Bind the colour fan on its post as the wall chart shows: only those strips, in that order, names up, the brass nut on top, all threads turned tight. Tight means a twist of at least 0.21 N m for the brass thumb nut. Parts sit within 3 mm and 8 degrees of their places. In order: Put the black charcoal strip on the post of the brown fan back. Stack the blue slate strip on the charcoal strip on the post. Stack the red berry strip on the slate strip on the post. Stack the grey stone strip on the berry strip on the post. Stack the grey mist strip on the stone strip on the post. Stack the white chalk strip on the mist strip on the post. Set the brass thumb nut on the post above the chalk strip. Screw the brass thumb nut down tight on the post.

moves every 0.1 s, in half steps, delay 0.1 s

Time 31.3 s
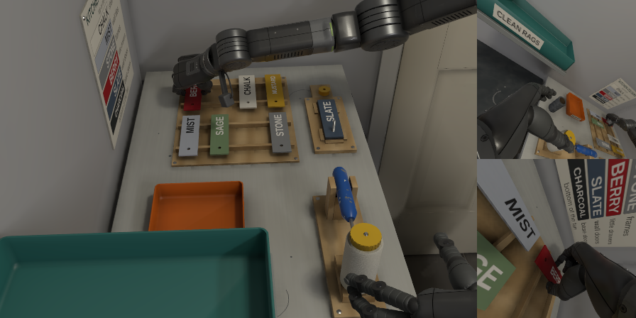C541 R469678517499581559400500498021t515521624i515571625m506543572r490541564l479539558e571625494 L545625345470533589591481538096t515512623i521394624m504394625r487393622l472396602e652642311

R508460497t501518496i501483496m500500497r500500497l501501497
R535454489i502483496m500500497
R567458476m500500497r500500497l500500498
R593462467m500500497r500500497l500500498
R605464462e571510573
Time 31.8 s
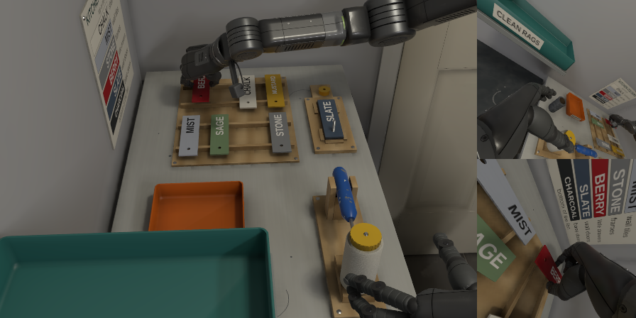C541 R476670514498581559400500498021t515522624i515571625m506543568r490540560l479540554e576627501 L545625345470533589591481538096t515512623i521394624m504394625r487393622l472396602e652642311

R613472460m500500497r500501497l500501498
R614480458
R614488458
R614492458m500501498r500501499l500501499
R616496459
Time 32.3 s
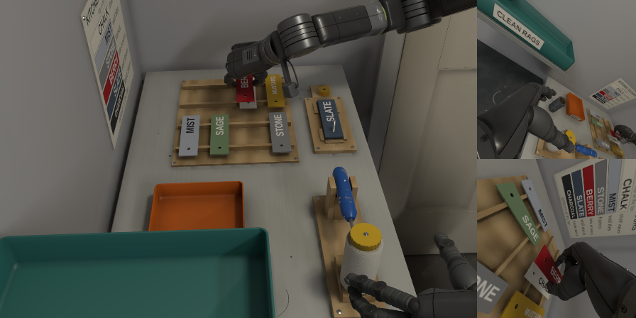C541 R503665504498581559400499497021t515522624i515571625m506543564r490541557l479540552e594628517 L545625345470533589591481538096t515512623i521394624m504394625r487393622l472396602e652642311

R616496459
R616498459m500501499r499501499l500501500
R613498460500500500500
R614502458e550502517
R612504459e545504512
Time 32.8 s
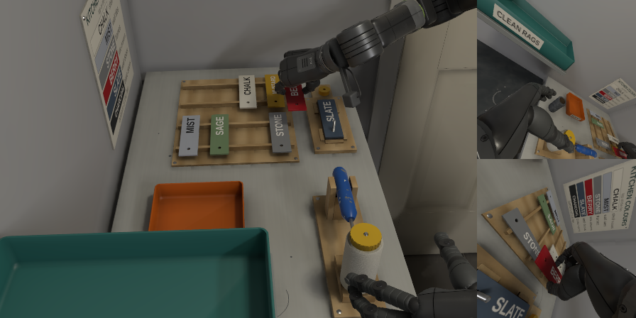C541 R531665494497581558400499497021t515522624i515571625m506545562r490543556l478542551e608628525 L545625345470533589591481538096t515512623i521394624m504394625r487393622l472396602e652642311

R594506466e537506506
R572506474
R542504484
hold
hold
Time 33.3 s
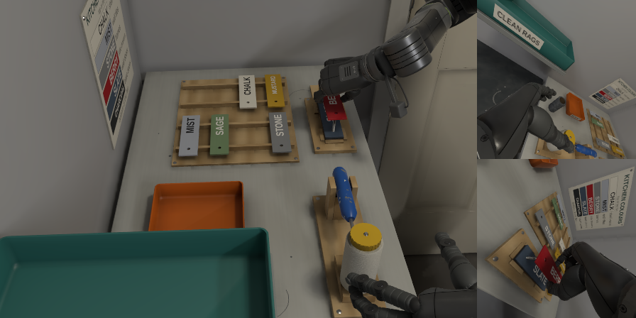C541 R548666488498581558400499497021t515522624i515571625m506545562r490543556l478542551e617629527 L545625345470533589591481538096t515512623i521394624m504394625r487393622l472396602e652642311

hold
hold
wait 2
R498500499
hold
hold
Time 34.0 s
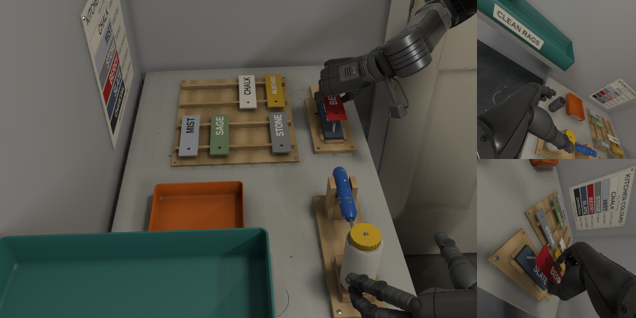C541 R548666488498581558400500497021t515522624i515571625m506545562r490543556l478542551e617629526 L545625345470533589591481538096t515512623i521394624m504394625r487393622l472396602e652642311

R501498498t503518496
hold
hold
R501506498
R501514498
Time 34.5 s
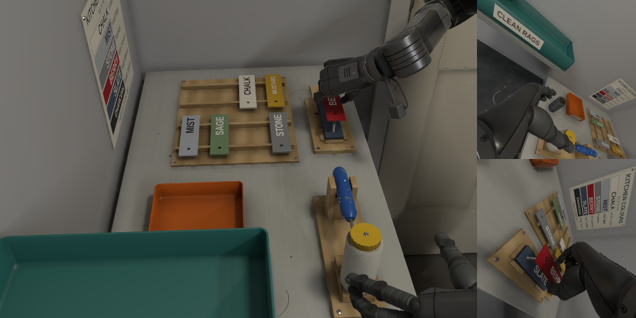C541 R548666488498581558400500497021t516522624i515571625m506545562r490543556l478542551e617630526 L545625345470533589591481538096t515512623i521394624m504394625r487393622l472396602e652642311

R503518499502502501500
R503512499
R503506499
R504502500t501517496
R504500502
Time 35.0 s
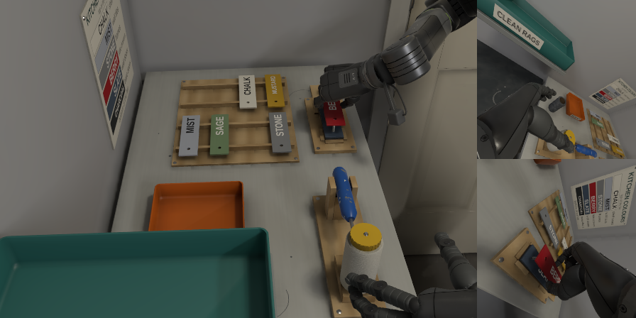C541 R548670488498581559400499498021t516522624i515571625m506545562r490543556l478542551e617631525 L545625345470533589591481538096t515512623i521394624m504394625r487393622l472396602e652642311

R499498502
R495498502
R492500498
R496500495
R500500491
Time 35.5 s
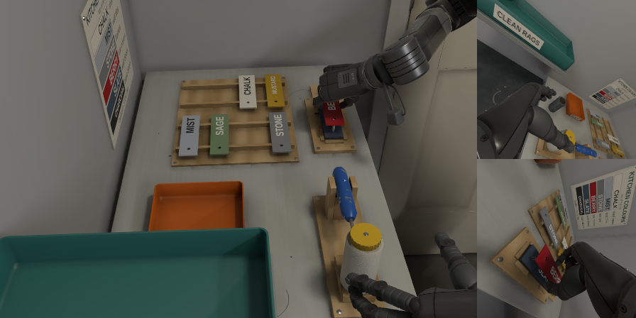C541 R548670488498581559400499498021t516522624i515571625m506545562r490543556l478542551e617631526 L545625345470533589591481538096t515512623i521394624m504394625r487393622l472396602e652642311

R505500494
R508500497
R506504501t500517496
R500506500
R498506499
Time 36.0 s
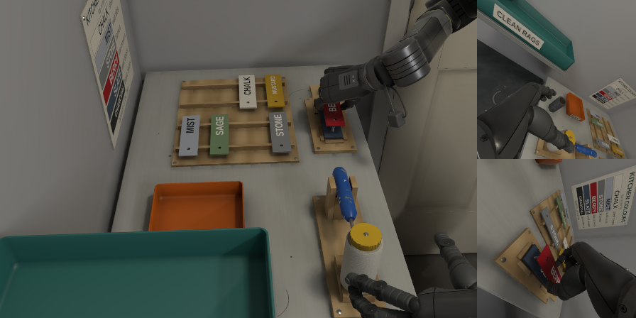C541 R549671488498581559400499498021t516522624i515571625m506545562r490543556l478542551e618631525 L545625346470533589591481538096t515512623i521394624m504394625r487393622l472396602e652642311

hold
hold
hold
R500512500498498499500
R500524500
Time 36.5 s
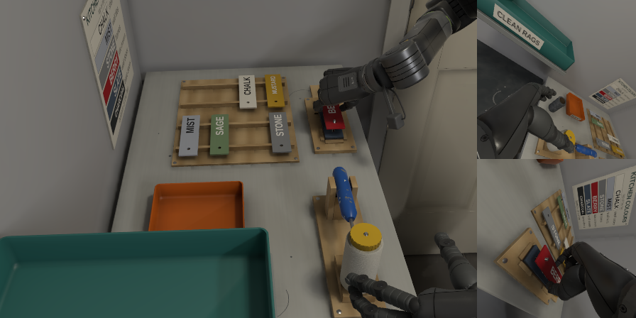C541 R548672488498581559400499498021t515522624i515571625m506545562r490543556l478542551e618632525 L545625345470533589591481538096t515512623i521394624m504394625r487393622l472396602e652642311

R500526500
R501518498
R501508498
hold
hold
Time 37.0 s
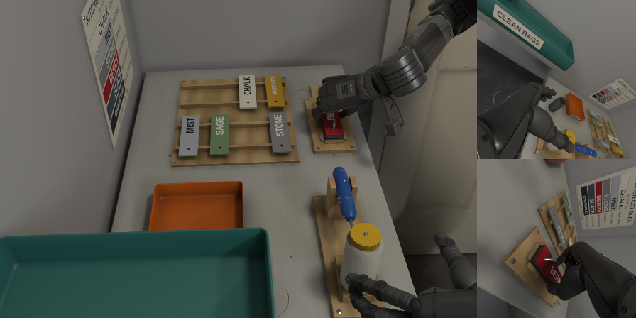C541 R548676488498581558400500497021t515522624i515571625m506545562r490543556l478542551e619633524 L545625345470533589591481538096t515512623i521394624m504394625r487393622l472396602e652642311

hold
Rt501509498i501491498
Rt501500500i500499500
Rt500499500i500501500
Rt500499500i500502500
Rt499498500i500502500
Rt499498500i500502500
Rt500495500i500504500m500499504r500500503l501498502
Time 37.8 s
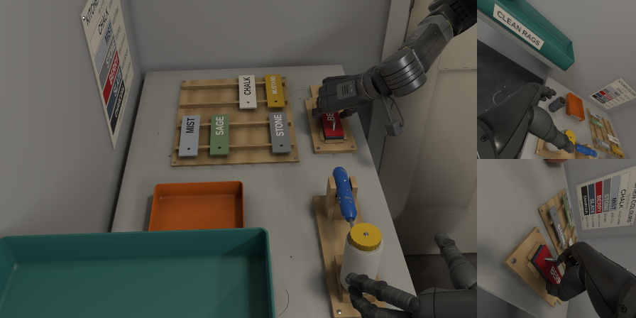C541 R548677488498581558400500497025t515519624i515574626m506545562r490543556l478542551e619633524 L545625345470533589591481538096t515512623i521394624m504394625r487393622l472396602e652642311

Rt500497500m500498507r500499504l500499503
Rm500499508r500498507l501498506
Rm500499507l500499503
R501488498m500500505r500501503
R501472498r500500502l500500502
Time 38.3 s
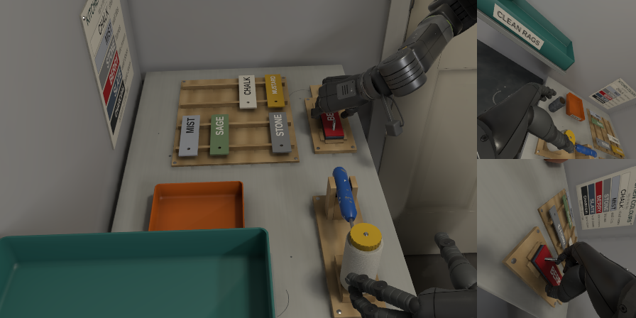C541 R548677488498581558400500497030t515516624i515578626m506543572r490541563l478540556e619633524 L545625345470533589591481538096t515512623i521394624m504394625r487393622l472396602e652642311

R488458494r500500502
R461458484497500501500r500499502e459502488
R436466476496502500500m500500501l501500502
R419476469496502500500
R410488465496500500500r500500501
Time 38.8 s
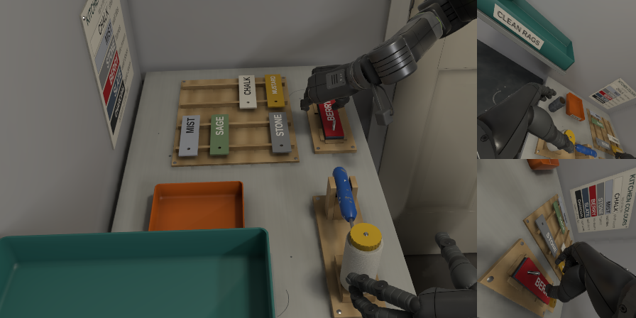C541 R540668485498582557400499498030t515516624i515578626m506543574r490540565l478540559e613633522 L545625346470533589591481538096t515512623i521394624m504394625r487393622l472396602e652642311

R407502463494500499500l500499501
R420516468
R439526475496500500500
R462524482
R483514493
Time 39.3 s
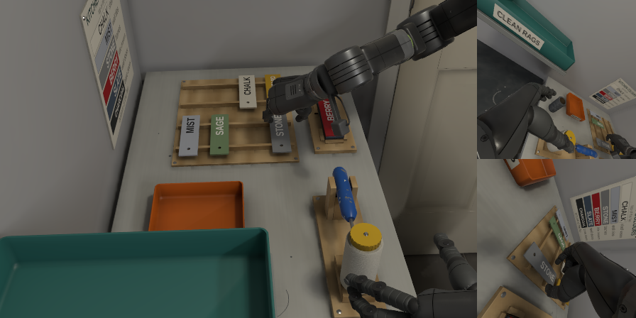C541 R521672477500584554400501499030t515516624i515578626m506543574r490540566l478539560e599639509 L545625345470533589591481538096t515512623i521394624m504394625r487393622l472396602e652642311

hold
hold
hold
hold
hold
R501510498
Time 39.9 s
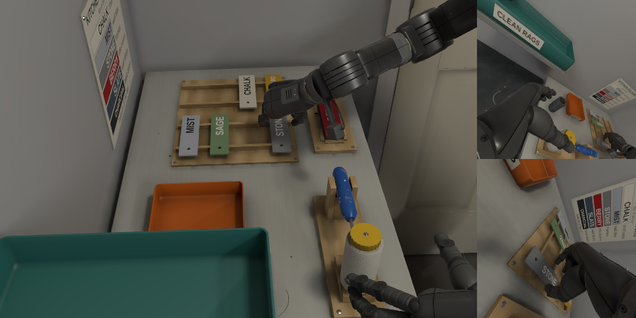C541 R519673477499584554400500498030t515516624i515578626m506543574r490540566l478539560e598640508 L545625345470533589591481538096t515512623i521394624m504394625r487393622l472396602e652642311

R501524498
R501528498
R500522500
R500512500499500502500
hold
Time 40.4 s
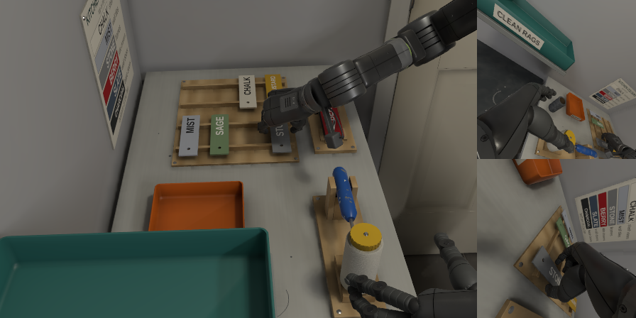C541 R519678477499584554400500498030t515516624i515578626m506543574r490540566l478539560e599641507 L545625345470533589591481538096t515512623i521394624m504394625r487393622l472396602e652642311

R503498499
hold
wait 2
Rt500503500i500497500
Rt500505500i500495500
Ri500495500
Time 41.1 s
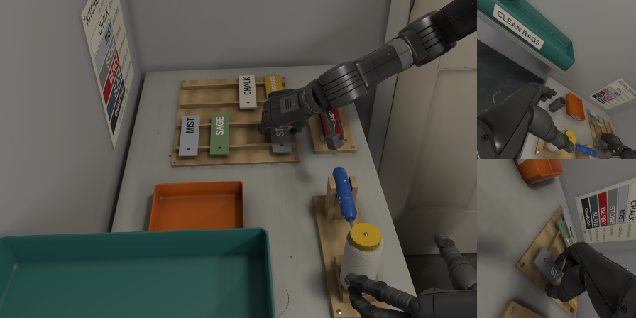C541 R519678477499585553400500498028t515517624i515577626m506543574r490540566l478539560e600641507 L545625345470533589591481538096t515512623i521394624m504394625r487393622l472396602e652642311

Rt500504500i500494500
Rt500504500i500495500
Rt500502500i500497500
Rt501508499i501491498m500500498r500500498l501501498
Rt501515497i502485496m500500497r500500497
R503494499t501517496i502483495m500500497l501500497
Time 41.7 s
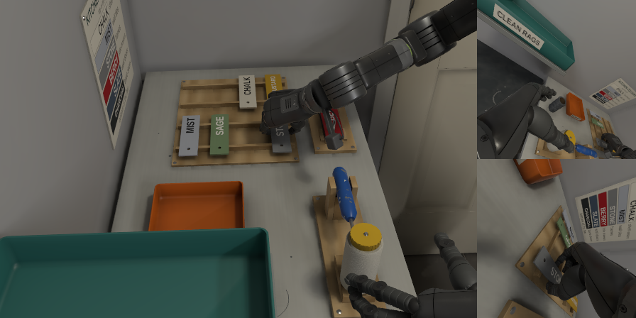C541 R519678477499585553400500498022t515520625i515571626m506543573r490540565l479539559e600641507 L545625345470533589591481538096t515512623i521394624m504394625r487393622l472396602e652642311

R503478499t501519496i502483496m500500497r500500497l501500497
R504460500m500500497r500500497
R520446508m500500497r500500497l500500498e499480524
R545444517m500500497r500500497l500500498
R570454525
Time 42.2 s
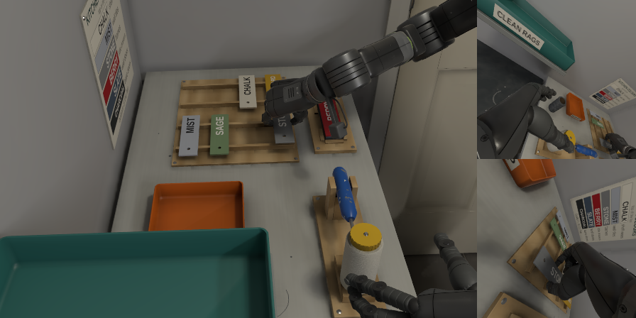C541 R521671478498585553400499498021t515521624i515571625m507543569r490540561l479539555e599640509 L545625345470533589591481538096t515512623i521394624m504394625r487393622l472396602e652642311

R585466531t502518496m500500497r500501497l500501498
R594480535
R594492535m500500497r500501498l500501498
R581502531
R561506522502500501500m500501498r500501498
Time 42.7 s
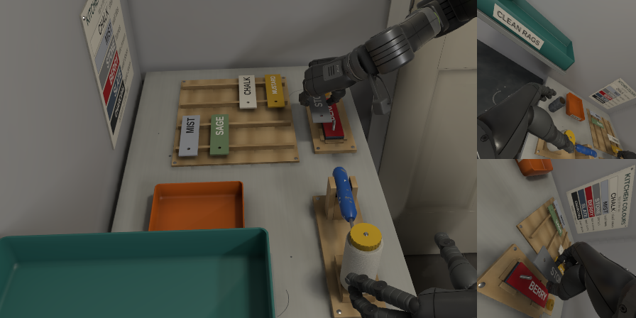C541 R542665485498585553400499498021t515521624i515571625m507543564r490541558l478541552e612633523 L545625345470533589591481538096t515512623i521394624m504394625r487393622l472396602e652642311

R535504511l500501499e526482520
hold
hold
hold
hold
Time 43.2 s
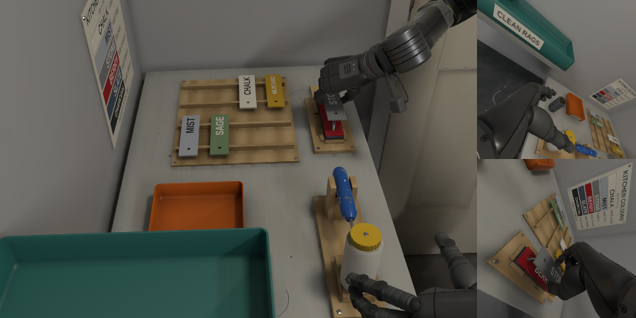C541 R548666488498584553400498498021t515521624i515571625m507544563r490542556l478542551e619629527 L545625345470533589591481538096t515512623i521394624m504394625r487393622l472396602e652642311

R500508500
R500518500500502500500
R500520500
R501514498
R503506499
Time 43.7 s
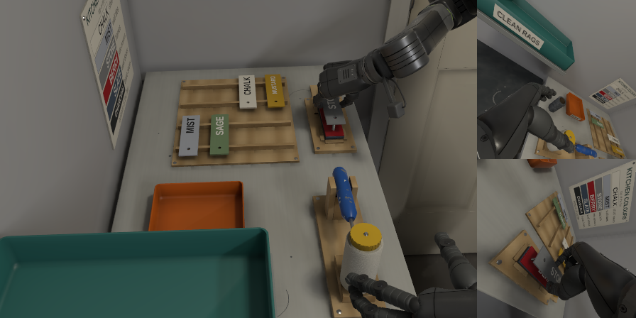C541 R548669488498584554400499499021t515521624i515571625m507544563r490542556l478542551e619630527 L545625345470533589591481538096t515512623i521394624m504394625r487393622l472396602e652642311

R504502500
hold
R498498504
R495498502
R492500498
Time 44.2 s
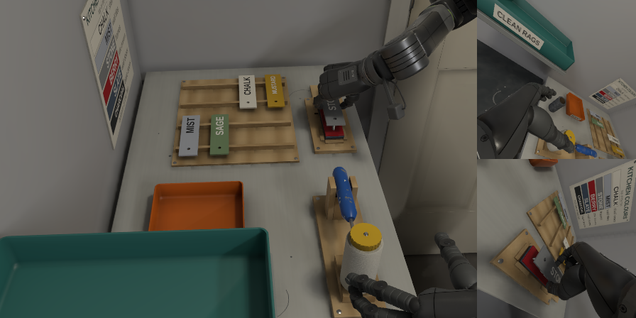C541 R548670488498584553400499499021t515522624i515571625m507544563r490542556l478542551e620630527 L545625345470533589591481538096t515512623i521394624m504394625r487393622l472396602e652642311

R495500493
R499500493
R505500494
R508500497
R507504499
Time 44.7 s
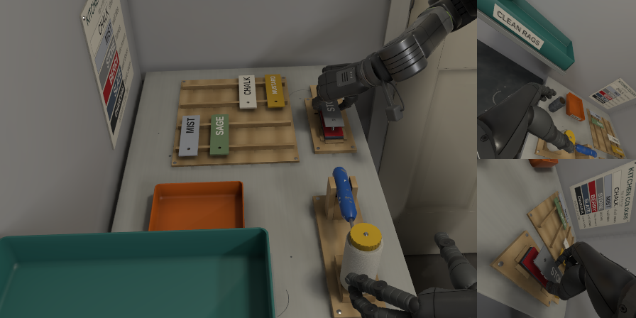C541 R548671487498584554400499499021t515522624i515571625m507544563r490542556l478542551e619631526 L545625345470533589591481538096t515512623i521394624m504394625r487393622l472396602e652642311

R502508501
R497506501
hold
hold
hold
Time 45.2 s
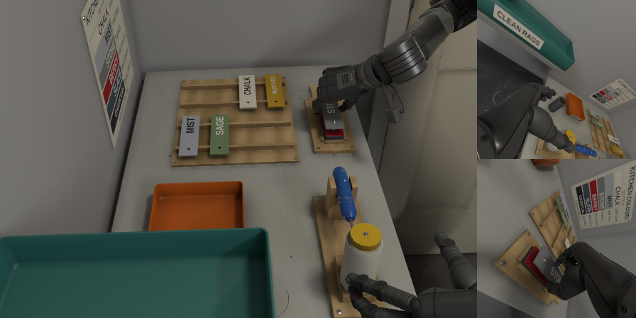C541 R548672488498585553400499499021t515522624i515571625m507544563r490542556l478542551e620631526 L545625345470533589591481538096t515512623i521394624m504394625r487393622l472396602e652642311

R501510498
R503520499
R503520499
R501512498
hold
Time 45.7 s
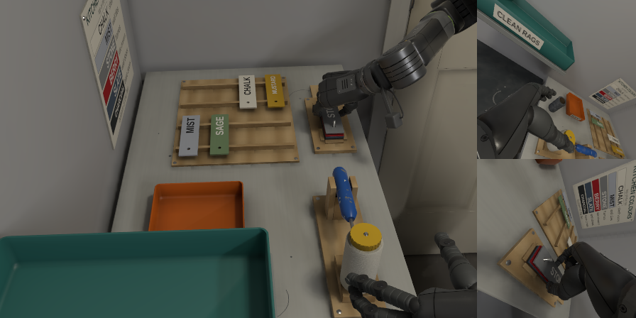C541 R548675488498584553400499499021t515522624i515571625m507544563r490542556l478542551e621632525 L545625345470533589591481538096t515512623i521394624m504394625r487393622l472396602e652642311

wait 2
Rt501509498i501491498r500501500
Rt501500500i500499500r500500499
Rt500499500i500501500r500499500
Rt500499500i500502500r500499500
Rt500498500i500502500
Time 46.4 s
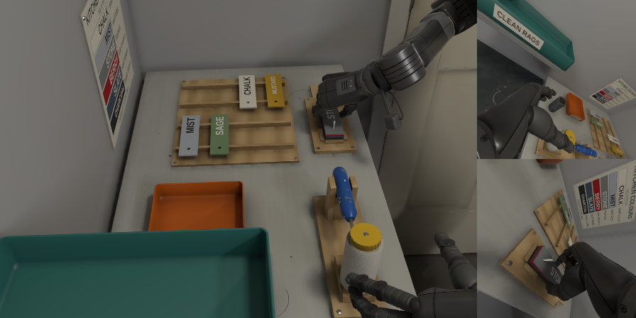C541 R548676488498584553400499499024t515520625i515573626m507544563r490542556l478542551e621632525 L545625345470533589591481538096t515512623i521394624m504394625r487393622l472396602e652642311

Rt500498500i500502500r500501500
Rt500495500i500505500m500499504r500499502l500499503
Rt500497500m500500506r500499506
Rm500500506r500499505l501498506
Rm500500506
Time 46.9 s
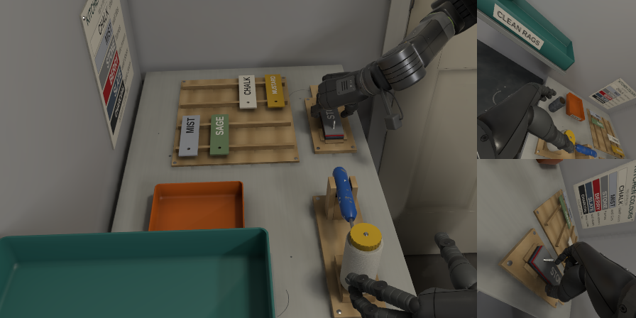C541 R548676488498584553400499499030t515516625i515578626m507544568r490540560l478541554e621632525 L545625345470533589591481538096t515512623i521394624m504394625r487393622l472396602e652642311

R501488498m500499505r500500502l500500503
R501470498r500500502l500500502
R482462495m500500502l500500502
R451470490501500498500r500500502
R421480488r500500502e435512473
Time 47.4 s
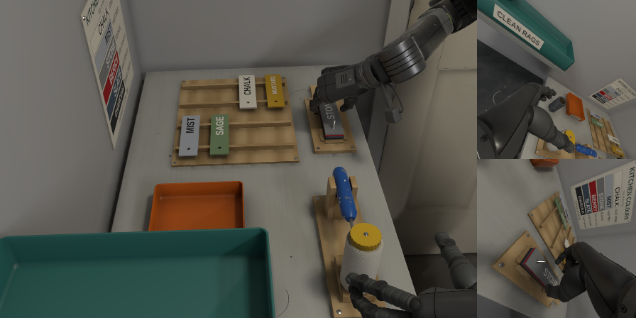C541 R546671487498584554400499499030t515515624i515578626m507543574r490540563l478539559e620631525 L545625346470533589591481538096t515512623i521394624m504394625r487393622l472396602e652642311

R403484483503500499500r500500502
R394484483
R391486480502498501500
R392488482502498501500
R393494481
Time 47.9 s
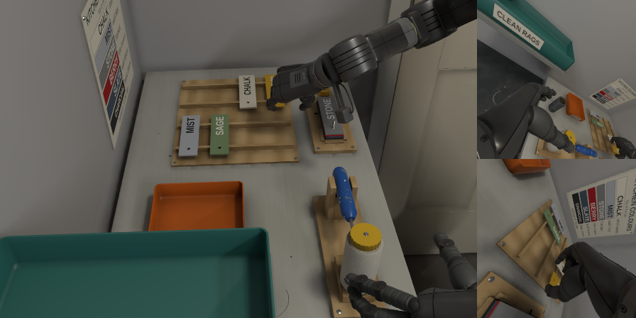C541 R521667484499583555400500499031t515515624i515578626m507543574r490540565l478540559e602635515 L545625345470533589591481538096t515512623i521394624m504394625r487393622l472396602e652642311

R392498482502500501500
R393502481504500502500
R393502481
R393504481502498501500
R394508483502498501500
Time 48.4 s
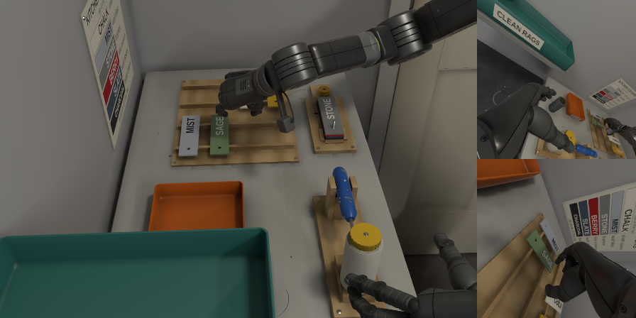C541 R495668479499582557400500499031t515515624i515578626m507543574r490540566l478540559e585636499 L545625345470533589591481538096t515512623i521394624m504394625r487393622l472396602e652642311

R396514484
R406518485504500502500
R421522486
R449518489
R478510495501498503500
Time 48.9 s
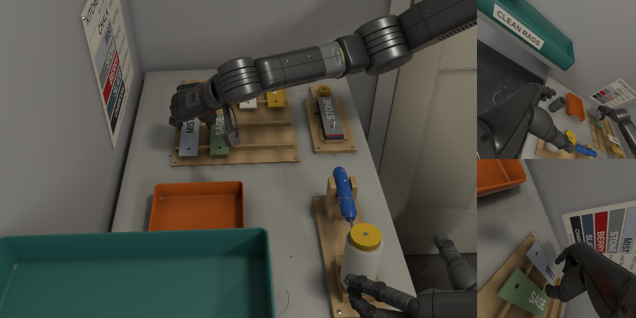C541 R471672476500581559400501499031t515515624i515578626m507543574r490540566l478540559e569630480 L545625345470533589591481538096t515512623i521394624m504394625r487393622l472396602e652642311

hold
hold
hold
hold
hold
R501512498
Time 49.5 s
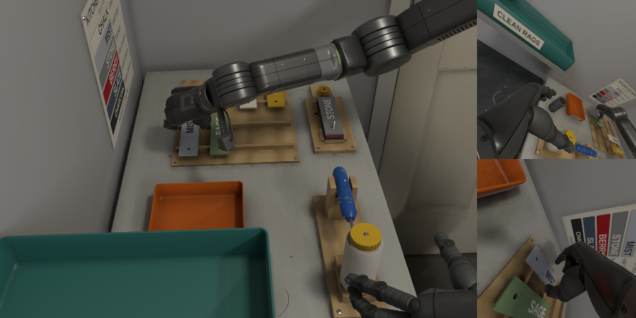C541 R470673476499581559400500498031t515515624i515578626m507543574r490540566l478540559e567628478 L545625345470533589591481538096t515512623i521394624m504394625r487393622l472396602e652642311

R500524500
R502528501
R503520499
R503512499
hold
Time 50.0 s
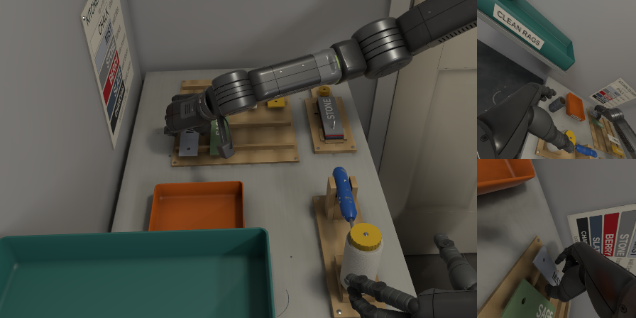C541 R469678476499581559400500498031t515515624i515578626m507543574r490540566l478540559e568629476 L545625345470533589591481538096t515512623i521394624m504394625r487393622l472396602e652642311

hold
hold
R503496499
hold
R504496500
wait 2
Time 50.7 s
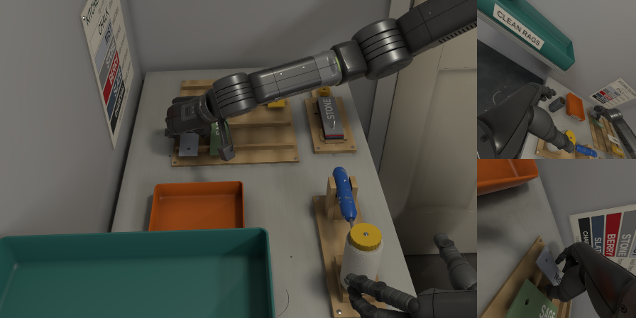C541 R470679476499581559400500498031t515515624i515578626m506543574r490540566l478540559e568629476 L545625345470533589591481538096t515512623i521394624m504394625r487393622l472396602e652642311

hold
Rt500505500i500495500
hold
Rt500505500i500495500
Rt500504500i500494500
R503496499t500504500
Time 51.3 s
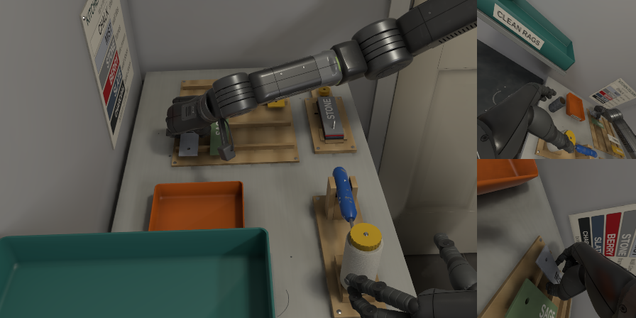C541 R470679476499581559400500498024t515520625i515574626m507543574r490540566l478540559e568629476 L545625345470533589591481538096t515512623i521394624m504394625r487393622l472396602e652642311

Rt500503499i500496499
Rt500509498i501491498m500500498r500500499l501500499
Rt501516496i502485496m500500497r500500497l501500497
R502486501t501518496i502483496m500500497
R502468501i502483496m500500497r500500497
R519454503m500500497r500500497l500500498
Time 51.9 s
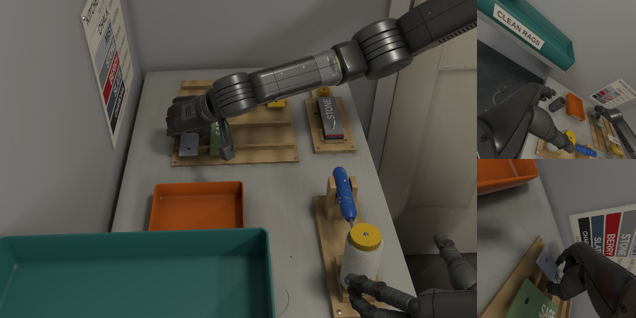C541 R470678476499581559400500498021t515522624i515571625m507544571r490540563l479540557e568629476 L545625345470533589591481538096t515512623i521394624m504394625r487393622l472396602e652642311

R549456505i502483496m500500497l500500498e526514554
R579464512m500500497r500500497l500501498
R598466515
R608468518m500500497r500501497l500501498
R612474518
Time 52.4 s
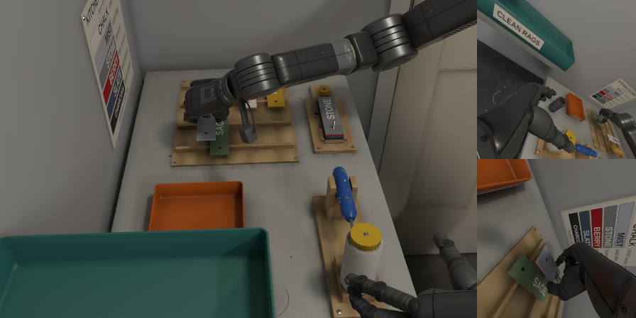C541 R482669477498581559400499498021t515522624i515571625m507544567r491540559l479540554e575633489 L545625345470533589591481538096t515512623i521394624m504394625r487393622l472396602e652642311

R612484518
R613492516m500501498r499501499l500501498
R613496516
R615496517e565494565
R614496519t502518496r500501499
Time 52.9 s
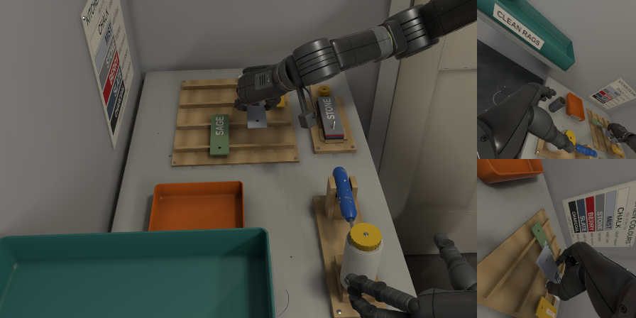C541 R509665482498581559400499498021t515522624i515571625m507544563r490542557l478542551e592636507 L545625345470533589591481538096t515512623i521394624m504394625r487393622l472396602e652642311

R612498518
R613502516
R613504516502500501500
R604504516
R584504512e549476536
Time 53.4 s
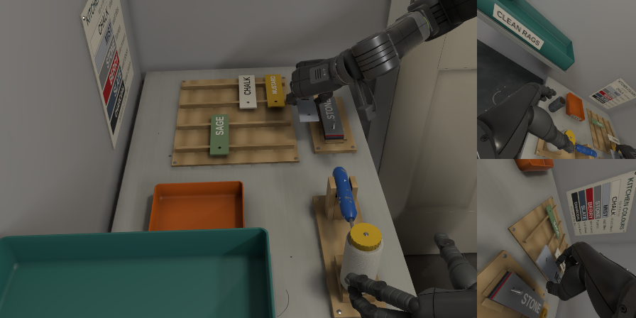C541 R536665486498581559400499497021t515522624i515571625m507545563r490542556l478542551e608633521 L545625345470533589591481538096t515512623i521394624m504394625r487393622l472396602e652642311

R556504509
R528502503
hold
hold
hold
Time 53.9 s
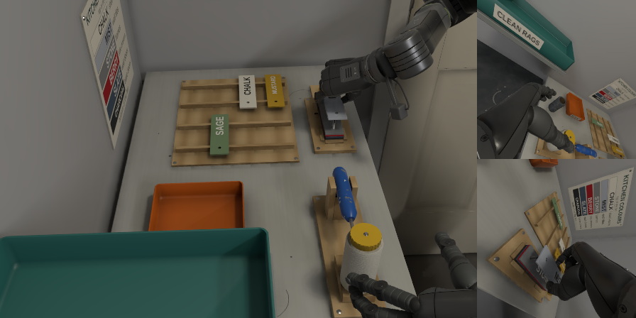C541 R548666488497581559400499497021t515522624i515571625m507545563r490542556l478542551e616629527 L545625345470533589591481538096t515512623i521394624m504394625r487393622l472396602e652642311

hold
hold
R500500500
R498502499
hold
hold
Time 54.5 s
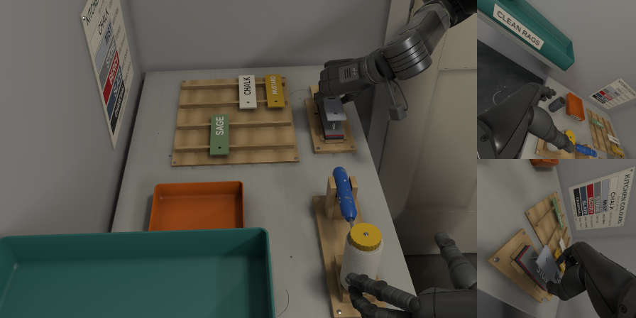C541 R548667488498581559400499498021t515522624i515571625m507545563r490542556l478542551e616629526 L545625345470533589591481538096t515512623i521394624m504394625r487393622l472396602e652642311

hold
R503506499
R503514499
R503518499501500498500
R503514499
R503506499
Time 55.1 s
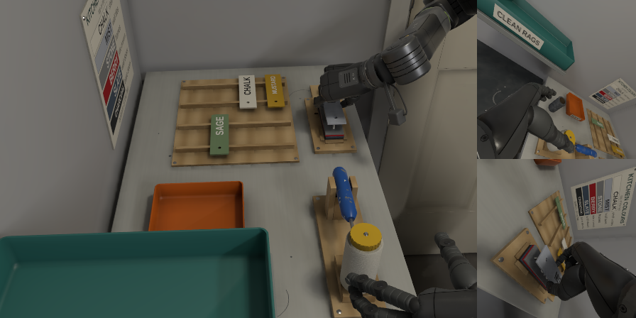C541 R548669488498580560400500498021t515522624i515571625m507545563r490542556l478542551e616630526 L545625345470533589591481538096t515512623i521394624m504394625r487393622l472396602e652642311

R504502500
R502500501
R498498504
R495498502
R494498499
